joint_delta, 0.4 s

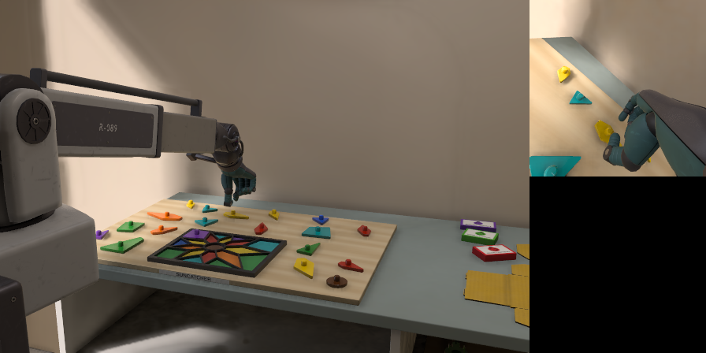R joints -8 79 216 3 -42 -5, 830 136 46, 0 0 -100, 98 20 0, 9, tips 18 28 104, 18 68 105, 6 36 87, -9 31 78, -18 32 70. Torso joints 685. Base. Camera -396 -684 489, 83 49 -24, 51 -86 0

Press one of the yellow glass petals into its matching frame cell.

R500490503503513498501t500500500i500500500m500500500r500500499l500500500 B500500500
